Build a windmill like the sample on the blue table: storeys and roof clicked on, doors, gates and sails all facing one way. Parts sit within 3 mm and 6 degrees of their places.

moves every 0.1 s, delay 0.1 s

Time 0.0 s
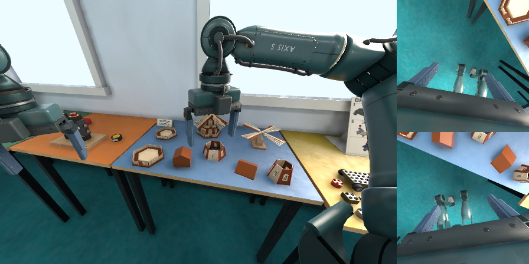C530 R506554326499600501592500538110e580511315 L414559308500600500593500537110e379516243

hold
B502501498
B506505493
B511510487
B517515480
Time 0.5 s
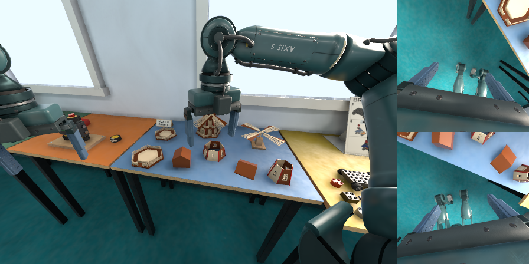C530 R506554326499600501592500539110e580511315 L414559308500600500593501537110e379516243

B523519474
B528522468
B533525463
B537529459
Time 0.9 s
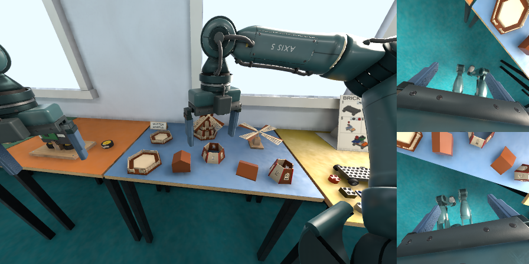C530 R506553326499600501592500538110e580511315 L414559308500600500593501537110e379516243

B540531455
B542533452
B544534450
B545535449
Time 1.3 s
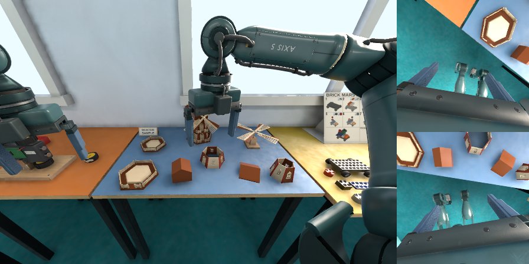C530 R506553326499600501592500538110e580511315 L414559308500600500593501537110e379516243

B545535449
B545535450
B544534451
B541531454
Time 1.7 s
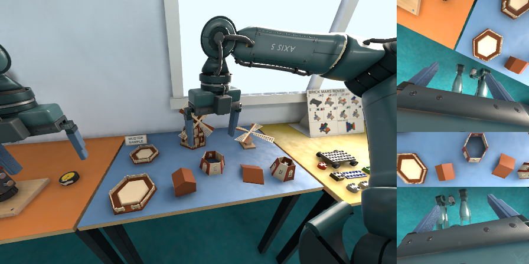C530 R506554326499600501592500538110e580511315 L414559308500600500593500537110e379516243

B538529457
B534527462
B529524466
B524520472
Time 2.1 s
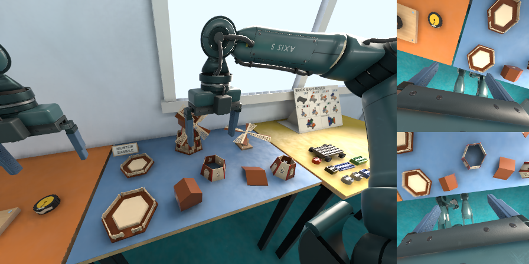C530 R506554326500600500592500538110e580511315 L414559308500600499593500537110e380516243

B519516477
B514511484
B508506491
hold
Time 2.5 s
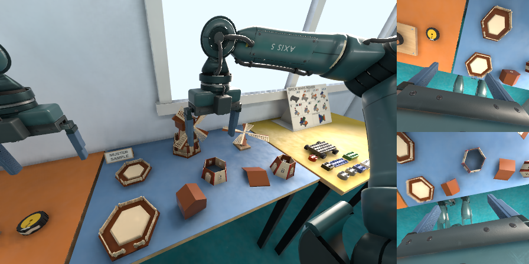C530 R506554326500600500592500538110e580511315 L414559308500600499593500537110e379516243

hold
hold
hold
R502509506500503500500 L493499494
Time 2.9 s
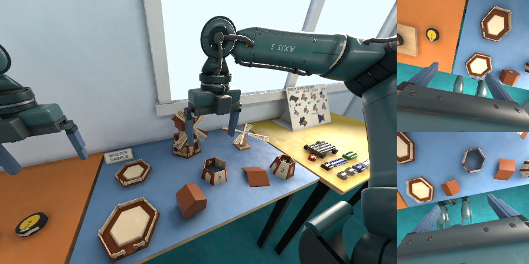C530 R506554326499600500592500538110e580511315 L414559308500600500593500537110e379516243

R504519512500507500500 L486498486
R506530518500511500500 L478498479
R507536523500513500500 L473497474
R508541526500515500500e504515506 L469496470
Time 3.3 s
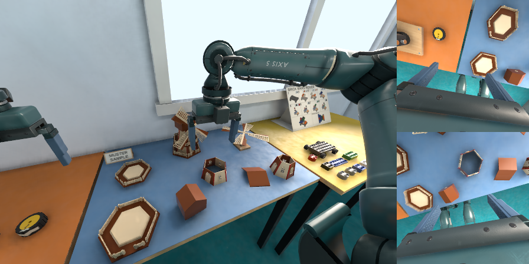C530 R508565334500600500597500524110e582516317 L405558300500600500593500537110e374519233

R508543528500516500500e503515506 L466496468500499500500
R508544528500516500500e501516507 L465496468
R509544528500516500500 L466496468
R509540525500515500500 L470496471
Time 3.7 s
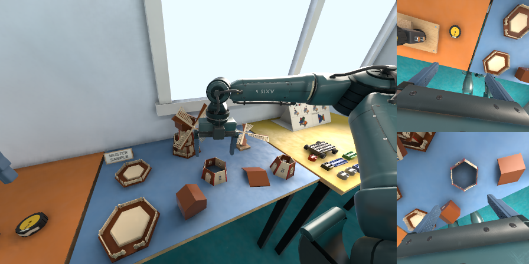C530 R512584346500600500600500500110e583523320 L391557286500600500592500538110e369525218

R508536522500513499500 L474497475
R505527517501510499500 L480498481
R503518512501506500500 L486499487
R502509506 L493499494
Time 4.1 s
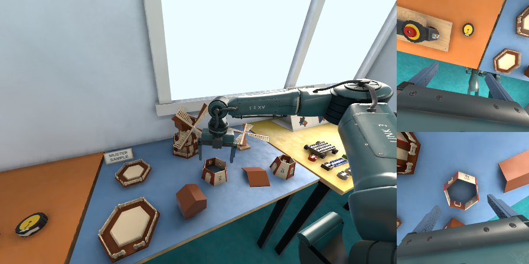C530 R515597354500600500599500485110e581529323 L381556277500600500592500538110e367530209

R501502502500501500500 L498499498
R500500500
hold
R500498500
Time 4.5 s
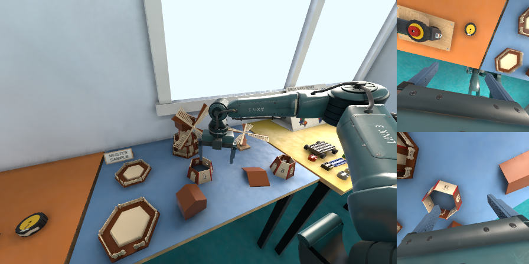C530 R515598354500600500599500484110e581529323 L381555277500600500592500538110e367530209

R500491500
R498485500
R488486500e490490501
R477492500 Le501497499
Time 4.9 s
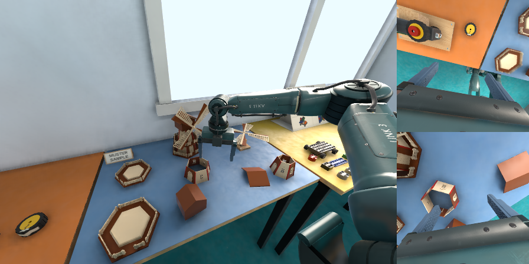C530 R513593354500600500599500484110e580526323 L381555277500600500592500538110e367530209

R472501500500501500500
R472509500
R478511500
R485508500
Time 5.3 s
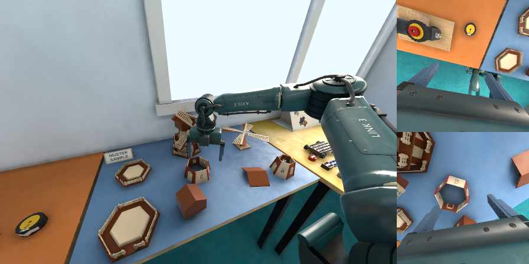C530 R502595354500600499599499483110e570526326 L381555277500600500592500538110e367529209

R493504500 L500500500
R498501500
hold
R500500500
R499501500
R493507502
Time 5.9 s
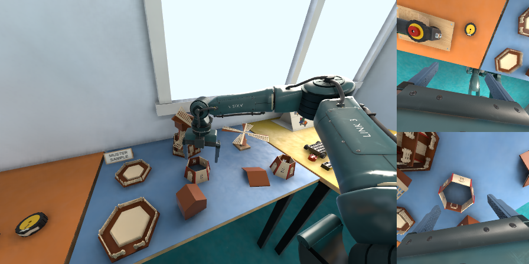C530 R500596354500600500599500483110e568526327 L381555277500600500592500538110e367529209

R488514503501500500500
R491523502
R496528501
R499525501
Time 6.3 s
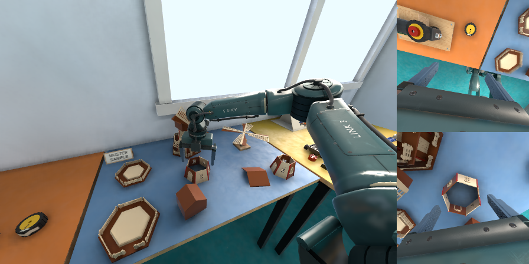C530 R496604355500600500599500483110e564530329 L381555277500600500592500538110e367529209

R499518500
R499510500
hold
hold
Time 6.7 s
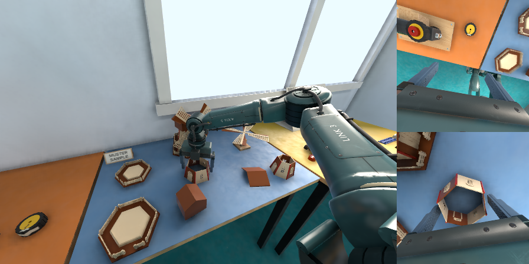C530 R495610355500600500599500483110e563533330 L381555277500600500592500538110e367529209

R501499500500500500472
hold
R500500500
hold
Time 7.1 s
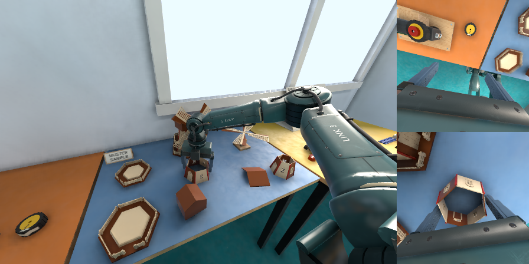C530 R496610355500600500599500483094e563533330 L381555277500600500592500538110e367529209

hold
hold
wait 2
R500489500
R500477500e503487496
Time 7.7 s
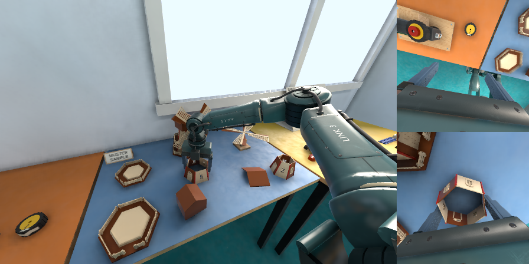C530 R496609355500600500599500483093e563532330 L381555277500600500592500538110e367529209

R500464500e504482494
R499457498500499500500e503481494
R492454493500496500500e499480494
R485458485499491500500e493481495
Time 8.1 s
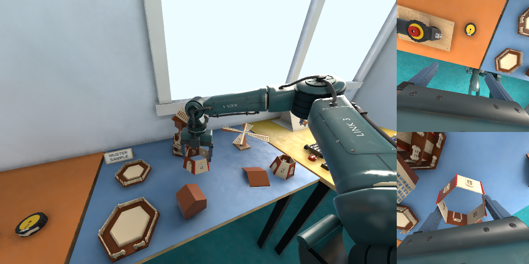C530 R494591354500600501599500486093e564524327 L381555277500600500592500538110e367529209

R475473475499484500500
R468490467500480500500
R464503463500478500500
R463509463500477500500
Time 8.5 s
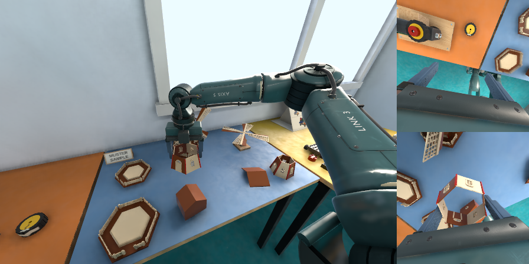C530 R482585341500600500599500513093e555521327 L381556277500600500592500538110e367529209

R463511463500477500500e467500501
R464511463500477501500e465500499
R464510463499477501500
R464511463499477500500
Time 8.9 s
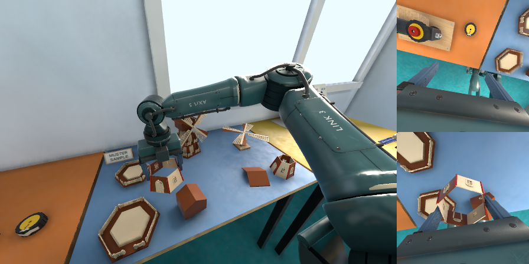C530 R466589324500600500588500547093e540521327 L381555277500600500592500538110e367529209

R464511463500478500500
R464511464500478501500
R467512467500479501500e463507491
R472513472500483500500e468506490
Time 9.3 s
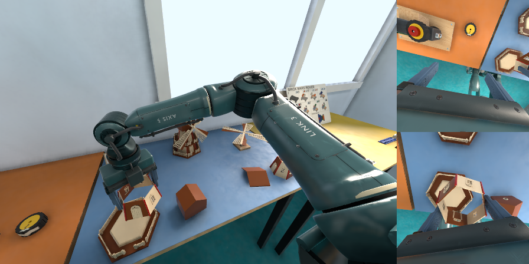C530 R450594309500600500568500573093e523525325 L381555277500600500592500538110e367529209

R483515483500490500500
R493516493500496501500
R499510499
hold
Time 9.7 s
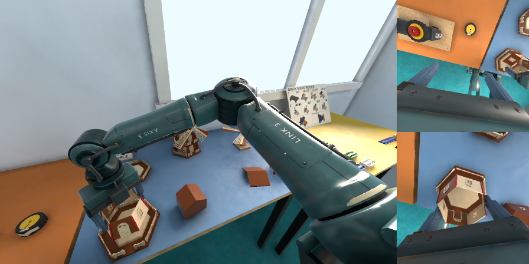C530 R446600304499600500561500580093e517527323 L381555277500600500592500538110e367529209

R500500500500500500500
hold
R500501500
R501505499
R502510498
R501511498
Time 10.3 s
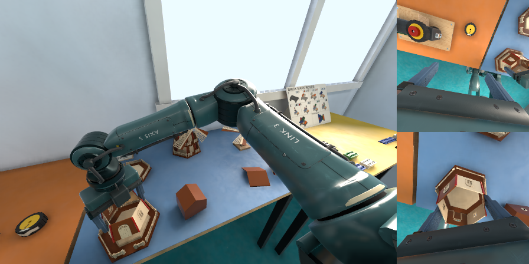C530 R446602304499600500561500580093e517529323 L381555277500600500592500538110e367529209

R501510499
R501510499
R500510500
R500508500
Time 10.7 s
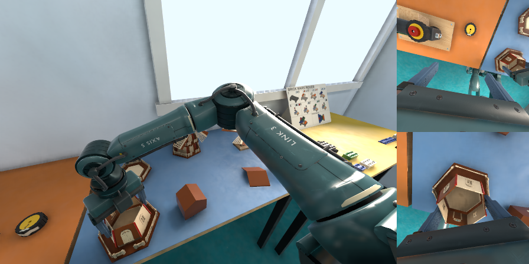C530 R446606303499600500561500580093e516531324 L381555277500600500592500538110e367529209

R500508500
R501509500
R501509500499500499500
R502513500
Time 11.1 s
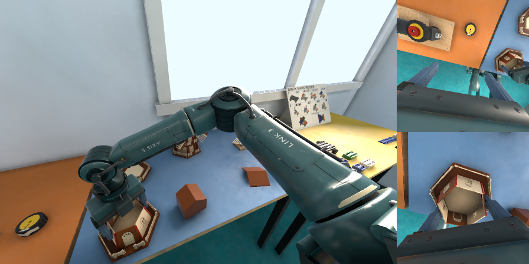C530 R446609303500600500561500580093e515532324 L381555277500600500592500538110e367529209

R503515500
R503516500
hold
hold
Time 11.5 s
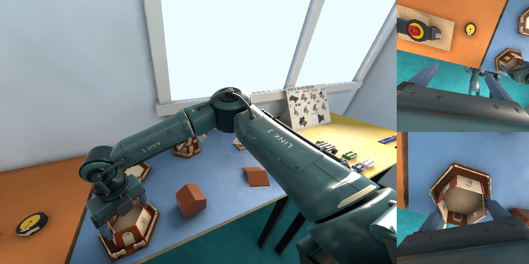C530 R446609304499600500561500579093e515532324 L381555277500600500592500538110e367529209

R503519500499500498500
R504522500
hold
hold
R503516500
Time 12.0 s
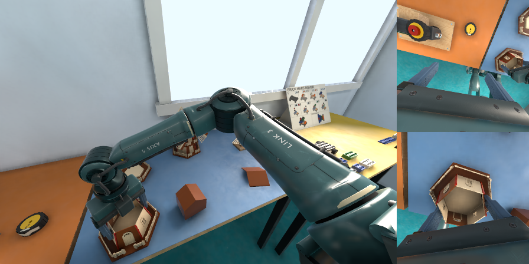C530 R446609304499600501561500579093e515532324 L381555277500600500592500538110e367529209

R502510500499500499500
R501504500
R500500500500500500517
R500499500
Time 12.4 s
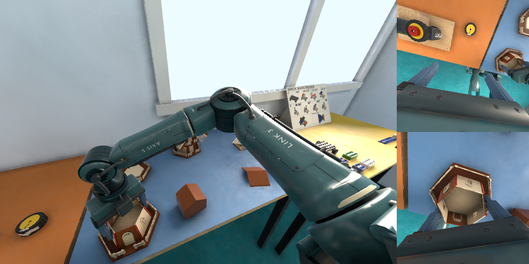C530 R446609303499600501561500580093e515532324 L381555277500600500592500538110e367529209

hold
hold
R500498500 L501502502500500500474
R500490500 L505506509500501500500
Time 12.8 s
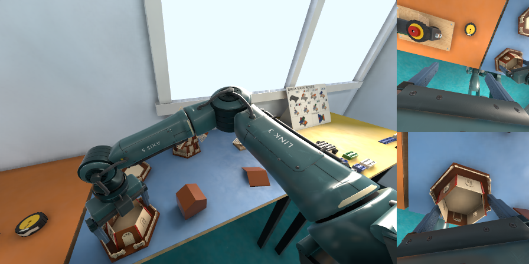C530 R446608303499600501561500580110e516532324 L381555277500600500592500538110e367529209

R501479500 L511512517500503500500
R506468502500502500500e510481499 L517518527500505500500
R514464506500506500500e518476500 L521522535500507500500
R528471511499513500500 L523525540500508500500
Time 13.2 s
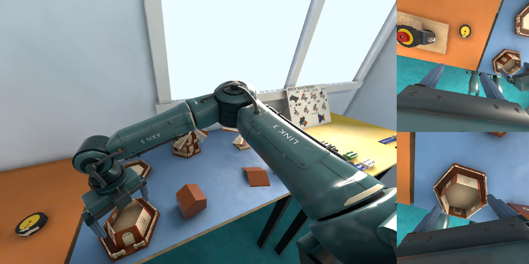C530 R448598304499600501562500578110e520525324 L387561286500600500594500533084e368527218

R541482516499519500500 L525526541500508500500
R547487519500521500500 L526526542500508500500
R548489519500521499500 L525526542501508500500e512498540
R548489518500521499500 L524526542501508499500e514500540
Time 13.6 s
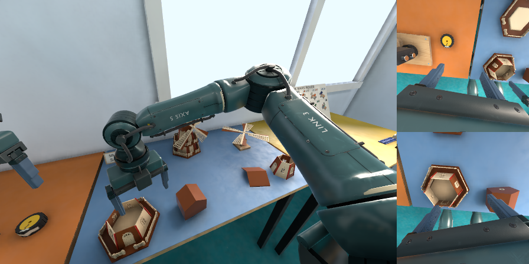C530 R465590311499600501581501558110e541519327 L397572304500600499598500521084e372526236

R548488518500521499500 L525526541501508499500e517503542
R548488519499522499500 L525526542501508500500
R548488519499522499500e551497491 L525526542501508500500
R547488518500521500500e549497487 L525526542500507500500
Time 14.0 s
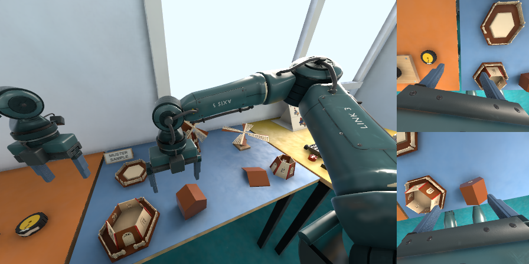C530 R487584319500600500596501528110e564517325 L408584322500600499600500509084e381528255

R546488518500520500500e547501485 L524526541501507500500
R543490517500519499500 L525526542501508500500
R539491515500517499500 L524526541501508500500
R529493511500513499500 L522524538501507500500
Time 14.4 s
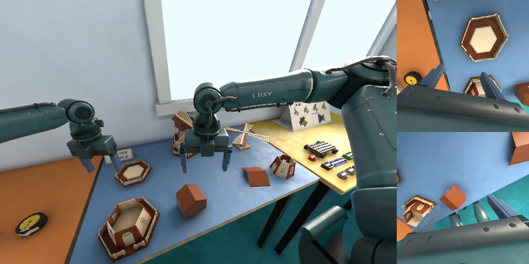C530 R506580327500600500600500499110e583519318 L419595340501600499600499498084e395536272

R520495508500509499500 L520521535501507500500
R510497504500505499500 L515516527500505500500
L510511518500503501500
R499500500500500500500 L505505509
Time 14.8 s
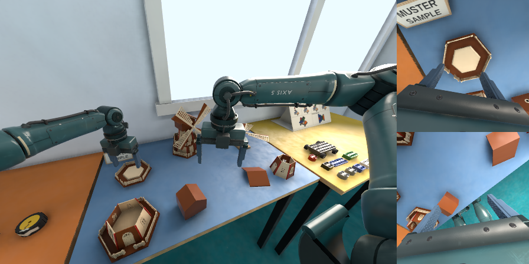C530 R514578329500600500599500487110e587520316 L427603353501600499599499489084e408543282

L501501503501501500500
hold
hold
L500508499
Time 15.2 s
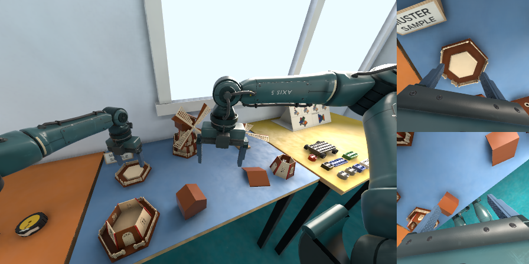C530 R513578330500600500599500487110e587521316 L428604354500600500599500488084e409543282

L499516498500501500500
L499521498e499507500
L500520499
L501516500
